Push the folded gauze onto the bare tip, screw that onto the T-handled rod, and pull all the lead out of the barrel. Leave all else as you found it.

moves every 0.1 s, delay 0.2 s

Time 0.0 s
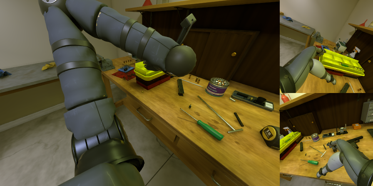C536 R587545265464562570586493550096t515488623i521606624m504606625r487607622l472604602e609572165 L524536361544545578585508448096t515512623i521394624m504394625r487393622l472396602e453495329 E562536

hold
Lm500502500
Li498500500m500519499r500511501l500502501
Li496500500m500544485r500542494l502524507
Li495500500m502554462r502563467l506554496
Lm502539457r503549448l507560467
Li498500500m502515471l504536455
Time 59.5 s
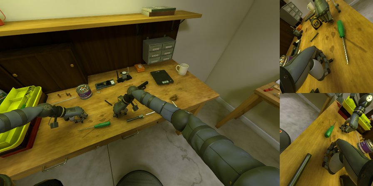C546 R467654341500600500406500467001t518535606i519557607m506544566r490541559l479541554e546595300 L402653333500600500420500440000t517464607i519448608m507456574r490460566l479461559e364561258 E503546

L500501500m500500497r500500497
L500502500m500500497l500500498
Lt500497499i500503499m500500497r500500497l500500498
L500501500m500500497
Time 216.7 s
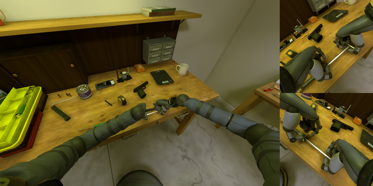C546 R533654350480597485442501582010t517529606i518564608m506544574r490540566l479539560e610589280 L510648342524597502508500400017t517476606i517430608m506457574r490460566l479461560e429620281 E503546

Rt500504500i500495500 L506509500500497500500i500505500
Ri500495500 L505510501500497500500t500498500i500505500
L503509501t500498500i500505500
Rt500503500 L501506501t500497501i501505500
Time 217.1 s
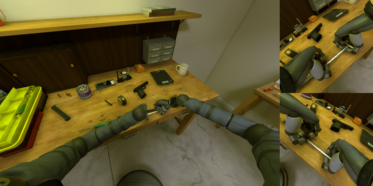C546 R533654350480597485442501582003t518533606i518558607m506544574r490540566l479539560e610590280 L512651342524597503511500401009t517471606i518437608m506457574r490460566l479461560e432621281 E503546

Rt500502499i500497499l500500499 Lt500497501i501505500
R501504500t501508496i502492495m500500497r500500498l500500497 Lt500496500
R503504500t502513493i503486492r500500497 Lt500496499i500500499
R506503501500499501500t502514492i503486492m500500497r500500497l501500497 Lt500496499
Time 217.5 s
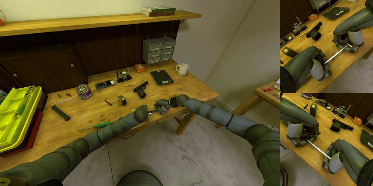C546 R533654350480597485442501582001t518535606i519557607m506544574r490540566l479539560e610590280 L513653342524597503512500401004t518469607i518442608m507457574r490460566l479461560e432622280 E503546

R509502502t501515492i503486492m500500497r500500497 L500502500t500496499
R512502504i503486492m500500497r500500497l501501498 L500503500
R516503506t500514493m500500497r500500497l500500498e504496499 L499504501t499496500
R520503508500502500500i503485491m500500497r500500497l500500498e505495499 L497505501
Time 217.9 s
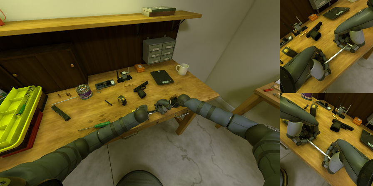C546 R535654350479596485441500581000t519537605i519555607m507544570r490540562l479540556e610590280 L513653342524597503512500401001t519465607i518441608m507457574r490460566l479461560e433622280 E503546

R525503511500504499500 L496505501
R530503513500506499500m500500497r500501498l500501498 L494505501t497497499
R533503514500507499500 L493505501t495496499i500501500
R535503515500507499500 L492505500t494496499
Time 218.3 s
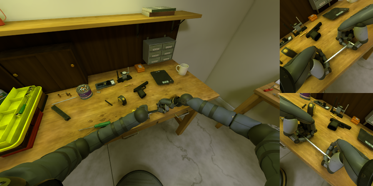C546 R540654353478596486443499582000t523538605i519555607m507544566r491540559l479540553e612588279 L514653342525597504512501401000t523462608i518440608m507457573r490460566l479461560e433622281 E503546

R537504516500507499500t494513491m500501498r499501498l500501499 L491505500t493498497i500504498r500500499
R540504517500508499500 L489506500t494492493i502512494m500500498r500500497l500500498
R541504517500508500500 Lt494487489i503518489m500500497l501500497
R541504517500509500500r500502499 Lt495486489i504519489m500500497r500500497
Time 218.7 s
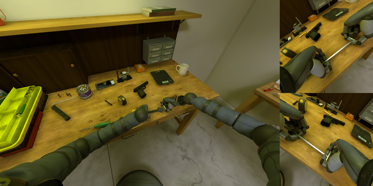C546 R548654357477597487450500587000t527538606i519554607m507544563r490542557l478541552e614587278 L514653342525597504511501401000t526459607i518437609m507457573r490460566l479461559e433621281 E503546

R542503517500509499500 Lm500500497r500500497l501499497
R542503517500509499500 Lm500500497r500500497
R538504514500508499500 Lm500500497r500500497l500500498
R533504512500507499500 Lm500500497r500500497l500500498
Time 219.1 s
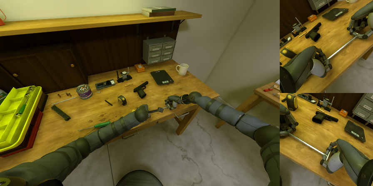C546 R556654361476596489457500590000t525537606i520554608m507545563r490543556l478542551e615587277 L514653343525597503511501401000t527455605i518438609m507457569r490460562l479460556e434621281 E503546

R528503510
Lm500500497r500499498l500499498
hold
hold
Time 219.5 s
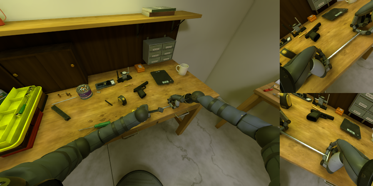C546 R560654363475596490459499591000t525536606i520554608m507545563r490543556l478542551e615587277 L515653343525597503510501401000t528454605i518438609m507457566r491460559l479460553e434621281 E503546

R526503508 Lm500499499r499499498l500499499
R527503509
R530503510
R530503510 Lr500498499
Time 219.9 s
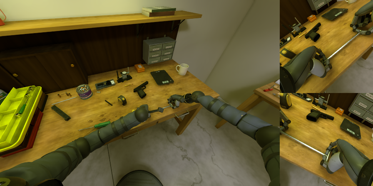C546 R561654363476596490459499591000t525536606i520554608m507545563r490543556l478542551e615587277 L515653343525597503510501401000t528454605i518438609m507456563r490458556l478458551e434621281 E503546

R531503510
R530503510
R529504509
R527504508
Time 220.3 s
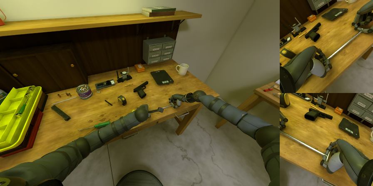C546 R564654364476596490459499591000t525536606i520554608m507545563r490543556l478542551e615587277 L515653343525597503510501401000t528454605i518438609m507456563r490457556l478458551e434621281 E503546

L493503499
hold
R509504502499503500500
hold
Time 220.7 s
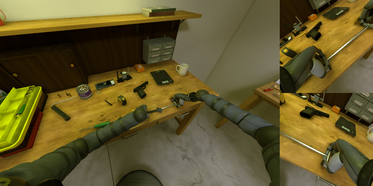C546 R568654366476597490461499592000t523536606i520554608m507545563r490543556l478542551e615587277 L513653342524597503511500401000t525456605i518440608m507456563r490457556l478458551e432621280 E503546

hold
R506504501 L495503500499499500500
R503504499
R499504498
R497504497 Li503516491m500499500
R497504498 L496503499
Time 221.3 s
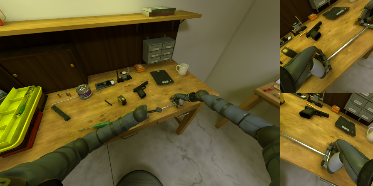C546 R567654365476597491462499593000t522536606i519554608m507545563r490543556l478542551e615587276 L512653342524597503511500401000t525457605i518440608m507456563r490457556l478458551e432621280 E503546

R499504499
hold
hold
R499504499t499512494i502489493e501498501 L499503500t498490493i500513493
R497504498t500504498i501496498 L499502500t499496498i500505498
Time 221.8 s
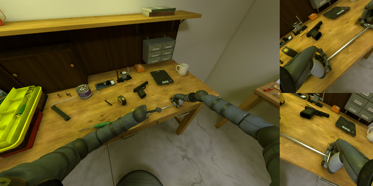C546 R566654365476597491463500593000t521536606i519554608m507545563r490543556l478542551e615586276 L512653342524597503512500401000t524457605i520440608m507455563r490457556l478458551e431622280 E503546

R497504498t500499500i500501500 L500502501t500501500i501499500
R497503498t501498500i500502500 L500501501t500502500i502498500
R496500498t501496501i500503500 L501500501t500503500i501497500
R497495498t501495501i500504500 L501499501t500504500i501496500
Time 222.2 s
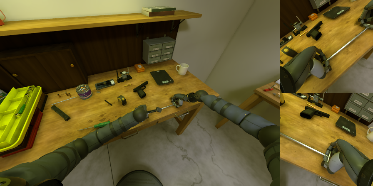C546 R566654364476597491463500593000t521535605i519555607m507545563r490543556l478542551e616585276 L512653342524597503512500401000t524458605i519439608m507455563r490457556l478458551e431622280 E503546

R500488500t498492502i498510501m500499505r500498504l500499502 L502494501t496516502i498488500m500501505r500502504l501502502
R505484502t497497500i499508500m500498507l501498505 L503487501t494516501i497492500m500502507l501502503
R512489505t497499499i499504500m500498507r500498507l500499503 L500482499500498500500t495511501i498497500m500502508r500502507l500502506
R518499508t498501499m500500506r500500504l500500502 L494482497500494500500t497504500m500500506r500500504
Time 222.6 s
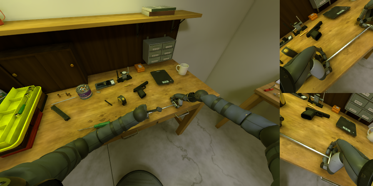C546 R565650364476597490463500593010t521528607i518563608m507544566r490542558l478541553e617584275 L512651342524597503512500401012t522469606i519430608m507456566r490458558l479460552e433621281 E503546

R517509507r500500503l500500502 L483487494500489500500t498501500r500500504l500500503e495500497
R511515505m500501503r500500502 L474494492500485500500i499500500l500500502e491503492
R505513502r500500502l500500502 L472502490500485500500m500500501r500500502e489505487
R501508501r500500502l500500502 L475507490500488500500
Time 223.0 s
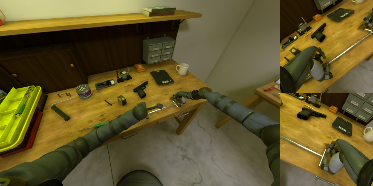C546 R572651366476596490463500593010t518529606i518565608m507543573r490541563l478540556e615585276 L507645341524597505524500403018t518476606i518430608m507456573r490459564l478461558e430622279 E503546

R500504500 L483508493500493501500r500501501l501500501
Rt499500500r500499501 L491508497r500501501
Rt499500501 L497505500
Rl501499501
